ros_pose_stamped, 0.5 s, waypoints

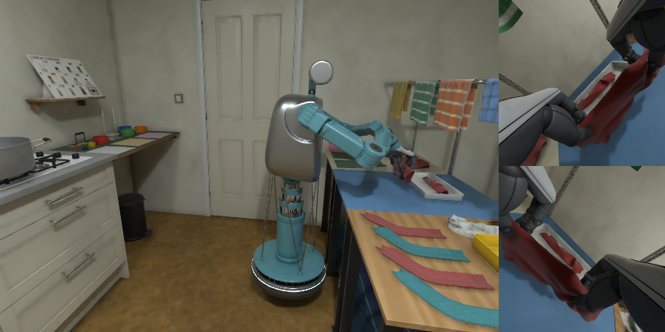R 568 -71 902, 13 0 -99, 99 5 13, 0, tips 11 36 124, 22 49 125, 4 53 125. L 567 89 905, 12 0 -99, -99 9 -12, 0, tips 15 -37 124, 21 -52 125, 4 -49 125. Base. Camera 23 -1515 1322, -17 94 -29, 98 18 0
right_pose: {position: {x: 0.5683, y: -0.0705, z: 0.9020}, orientation: {x: 0.689, y: 0.722, z: 0.043, w: 0.046}}
right_gripper: {position: 0.0002}
right_thumb: {thumb_x: 0.0113, thumb_y: 0.0359, thumb_z: 0.1244}
right_index: {index_x: 0.0216, index_y: 0.0495, index_z: 0.1253}
right_middle: {middle_x: 0.0043, middle_y: 0.0528, middle_z: 0.1246}
left_pose: {position: {x: 0.5669, y: 0.0887, z: 0.9047}, orientation: {x: -0.675, y: 0.735, z: -0.042, w: 0.044}}
left_gripper: {position: 0.0000}
left_thumb: {thumb_x: 0.0147, thumb_y: -0.0373, thumb_z: 0.1241}
left_index: {index_x: 0.0215, index_y: -0.0515, index_z: 0.1253}
left_middle: {middle_x: 0.0036, middle_y: -0.0486, middle_z: 0.1250}
base: {forward: 0.0000, left: 0.0000, turn_left: 0.000}

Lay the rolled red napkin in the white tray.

right_pose: {position: {x: 0.5681, y: -0.0719, z: 0.9021}, orientation: {x: 0.689, y: 0.722, z: 0.044, w: 0.046}}
right_gripper: {position: 0.0000}
right_thumb: {thumb_x: 0.0166, thumb_y: 0.0521, thumb_z: 0.1192}
right_index: {index_x: 0.0200, index_y: 0.0390, index_z: 0.1209}
right_middle: {middle_x: 0.0044, middle_y: 0.0501, middle_z: 0.1231}
left_pose: {position: {x: 0.5660, y: 0.0870, z: 0.9043}, orientation: {x: -0.675, y: 0.736, z: -0.042, w: 0.045}}
left_thumb: {thumb_x: 0.0160, thumb_y: -0.0500, thumb_z: 0.1202}
left_index: {index_x: 0.0203, index_y: -0.0422, index_z: 0.1214}
left_middle: {middle_x: 0.0045, middle_y: -0.0452, middle_z: 0.1232}
base: {forward: 0.0127, left: 0.0297, turn_left: 0.000}
